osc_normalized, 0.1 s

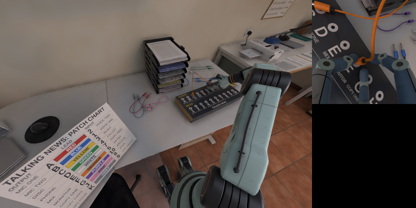R 499 -429 824, 54 39 -75, 59 -81 1, 26, tips 0 -21 147, 18 10 147, -18 11 147. Base. Camera 53 184 1394, 58 -21 -79, -34 -94 0

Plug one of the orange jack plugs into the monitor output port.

[0.000, 0.012, 0.015, -0.109, 0.145, 0.002, 0.65, 0.000, 0.000, 0.000, 0.000, 0.000, 0.000, 0.000, 0.000, 0.000, 0.000, 0.000, 0.000]
